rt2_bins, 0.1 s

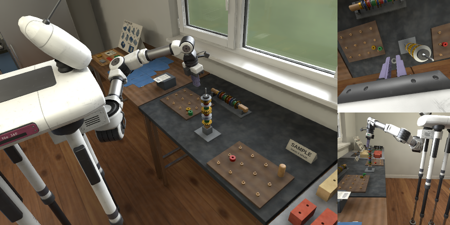R 738 93 284, 17 2 -98, 8 -100 -1, 14. Base. Camera 167 -838 902, 31 75 -58, 88 -47 -13

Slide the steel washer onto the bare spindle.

0 123 114 136 129 128 125 231 128 128 128
